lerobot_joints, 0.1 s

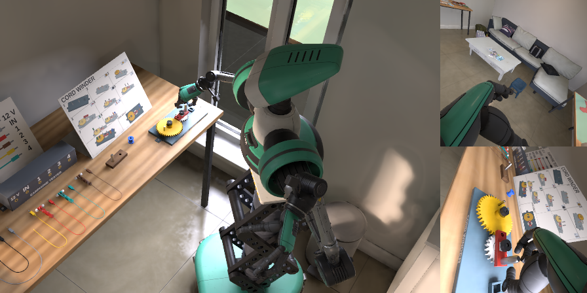R joints -46 31 46 96 82 -43 -70, 228 -603 62, 13 -26 -96, 97 24 6, 16, tips 17 25 106, 17 69 107, 6 44 72, -10 41 61, -21 40 57. L joints -27 54 102 144 66 -115 107, 221 502 569, 85 -1 -53, 8 -98 15, 96, tips 15 12 123, 21 -106 124, 4 -106 125, -13 -107 122, -28 -104 102. Torso joints 341. Base. Camera 497 1119 1613, -18 -67 -72, -98 18 8
{"right_j1.pos": -45.7, "right_j2.pos": 31.3, "right_j3.pos": 46.4, "right_j4.pos": 96.0, "right_j5.pos": 82.5, "right_j6.pos": -43.1, "right_j7.pos": -69.5, "right_grip.pos": 17, "right_thumb_x.pos": 17.5, "right_thumb_y.pos": 25.3, "right_thumb_z.pos": 106.3, "right_index_x.pos": 17.2, "right_index_y.pos": 68.5, "right_index_z.pos": 107.4, "right_middle_x.pos": 6.4, "right_middle_y.pos": 43.8, "right_middle_z.pos": 72.3, "right_ring_x.pos": -9.9, "right_ring_y.pos": 40.9, "right_ring_z.pos": 61.1, "right_little_x.pos": -21.3, "right_little_y.pos": 39.5, "right_little_z.pos": 56.9, "left_j1.pos": -26.9, "left_j2.pos": 53.7, "left_j3.pos": 102.4, "left_j4.pos": 143.9, "left_j5.pos": 66.2, "left_j6.pos": -114.7, "left_j7.pos": 107.5, "left_grip.pos": 100, "left_thumb_x.pos": 15.1, "left_thumb_y.pos": 12.0, "left_thumb_z.pos": 123.1, "left_index_x.pos": 21.1, "left_index_y.pos": -105.6, "left_index_z.pos": 124.2, "left_middle_x.pos": 4.0, "left_middle_y.pos": -106.2, "left_middle_z.pos": 125.3, "left_ring_x.pos": -12.6, "left_ring_y.pos": -106.9, "left_ring_z.pos": 121.5, "left_little_x.pos": -28.1, "left_little_y.pos": -104.4, "left_little_z.pos": 102.2, "t1.pos": 341.2, "forward.pos": 0.0, "left.pos": 0.0, "turn_left.pos": 0.0}

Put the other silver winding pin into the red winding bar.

{"right_j1.pos": -46.0, "right_j2.pos": 31.3, "right_j3.pos": 46.8, "right_j4.pos": 96.5, "right_j5.pos": 82.4, "right_j6.pos": -43.3, "right_j7.pos": -69.1, "right_grip.pos": 16, "right_thumb_x.pos": 17.4, "right_thumb_y.pos": 25.5, "right_thumb_z.pos": 106.3, "right_index_x.pos": 17.6, "right_index_y.pos": 68.6, "right_index_z.pos": 107.4, "right_middle_x.pos": 6.4, "right_middle_y.pos": 43.5, "right_middle_z.pos": 73.4, "right_ring_x.pos": -9.9, "right_ring_y.pos": 39.0, "right_ring_z.pos": 63.8, "right_little_x.pos": -20.9, "right_little_y.pos": 39.5, "right_little_z.pos": 58.8, "left_j1.pos": -26.9, "left_j2.pos": 53.7, "left_j3.pos": 102.4, "left_j4.pos": 143.9, "left_j5.pos": 66.2, "left_j6.pos": -114.7, "left_j7.pos": 107.5, "left_grip.pos": 100, "left_thumb_x.pos": 15.1, "left_thumb_y.pos": 12.0, "left_thumb_z.pos": 123.1, "left_index_x.pos": 21.1, "left_index_y.pos": -105.6, "left_index_z.pos": 124.2, "left_middle_x.pos": 4.0, "left_middle_y.pos": -106.2, "left_middle_z.pos": 125.3, "left_ring_x.pos": -12.6, "left_ring_y.pos": -106.9, "left_ring_z.pos": 121.5, "left_little_x.pos": -28.1, "left_little_y.pos": -104.4, "left_little_z.pos": 102.2, "t1.pos": 341.3, "forward.pos": 0.0, "left.pos": 0.0, "turn_left.pos": 0.0}
